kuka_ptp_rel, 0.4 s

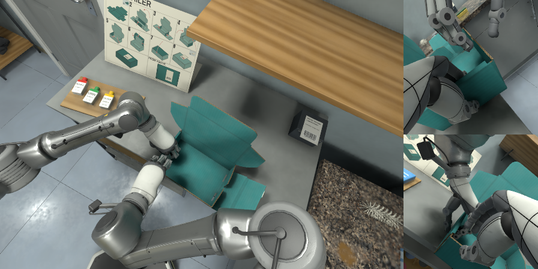R joints 93 34 -113 133 23 -98 137, 562 -20 108, 37 -3 -93, 93 -9 37, 31, tips 15 27 134, 25 75 135, 6 74 135, -12 75 131. L joints 57 25 -45 80 92 -77 -54, 646 -12 28, -3 -10 -99, 28 96 -10, 3, tips 18 -45 132, 26 -64 135, 6 -64 134, -11 -64 131. Torso joints 771. Base. Camera 452 -132 738, 41 2 -91, 31 -94 12

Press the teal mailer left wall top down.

R: PTP_REL {A1 -2.41, A2 -6.93, A3 3.56, A4 -7.13, A5 8.66, A6 -8.39, A7 5.77}
L: GRIP(0.0)
L: SET_thumb({thumb_x -1.0, thumb_y 1.0, thumb_z 1.0})
L: SET_index({index_x -1.0, index_y 0.6, index_z -0.5})
